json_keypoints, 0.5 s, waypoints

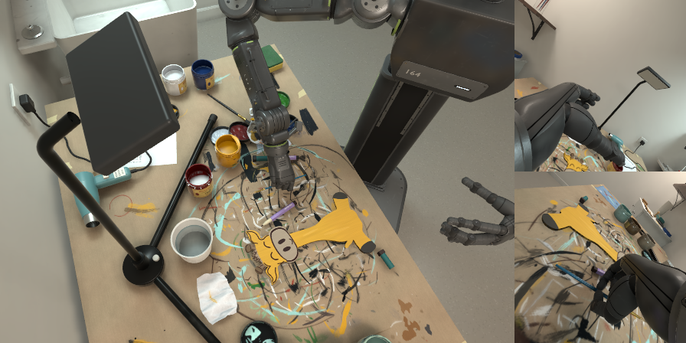R 382 -272 31, 0 0 -100, 75 66 0, 0, tips 14 31 90, 16 44 92, 5 38 54, -8 34 49, -18 34 45. L 495 37 396, -21 -97 -9, -97 22 -11, 81, tips 13 10 103, 18 -89 104, 3 -89 105, -11 -90 102, -24 -88 86. Camera 857 -205 917, -47 -15 -87, -37 93 4
{"right": {"points": [381.5, -271.6, 151.3, 374.2, -278.4, 31.3, 389.3, -265.2, 31.3], "thumb": [14.1, 30.9, 90.1], "index": [16.1, 44.4, 91.8], "middle": [5.5, 37.5, 54.0], "ring": [-8.0, 34.2, 49.3], "little": [-18.0, 33.8, 44.8]}, "left": {"points": [520.4, 153.3, 406.7, 446.1, 47.8, 390.1, 543.6, 25.4, 401.4], "thumb": [12.6, 10.3, 103.3], "index": [17.8, -89.0, 104.3], "middle": [3.3, -89.5, 105.3], "ring": [-10.6, -90.1, 102.1], "little": [-23.6, -87.9, 85.7]}}

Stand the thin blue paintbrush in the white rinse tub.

{"right": {"points": [381.7, -272.1, 161.8, 374.0, -278.8, 41.8, 389.4, -265.4, 41.8], "thumb": [14.9, 34.0, 88.6], "index": [16.7, 40.6, 89.7], "middle": [5.5, 37.1, 54.5], "ring": [-8.9, 35.3, 48.3], "little": [-17.9, 34.3, 44.2]}, "left": {"points": [520.2, 153.5, 406.7, 446.1, 47.9, 390.1, 543.5, 25.6, 401.5]}}
